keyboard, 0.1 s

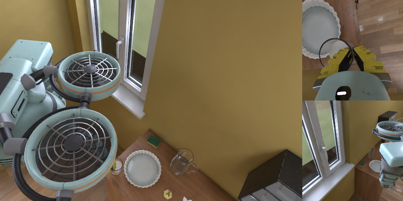R -75 1108 404, 40 88 -26, -69 10 -72, 1. Camera 2046, 11 74 66, 99 -15 0

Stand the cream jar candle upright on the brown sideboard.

> d1 f10 x1
